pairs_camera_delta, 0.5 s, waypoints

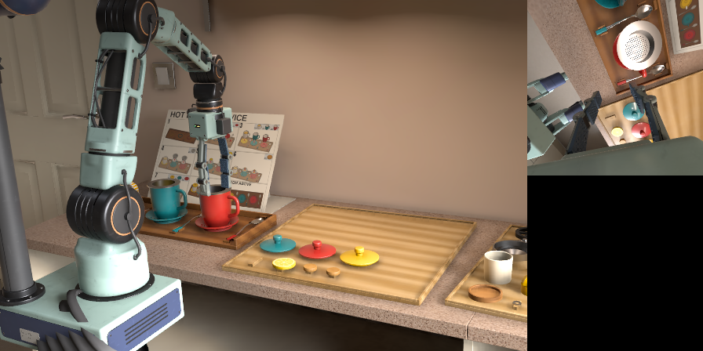R -118 19 1650, 6 96 26, 61 -24 76, 64. Base. Camera 1411, -6 -96 -27

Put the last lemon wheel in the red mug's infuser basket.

position x=+103 y=+27 z=-120 rotation rx=+1.9 ry=+31.6 rz=+8.5 | base forward=+0 left=+0 turn_left=+0.0
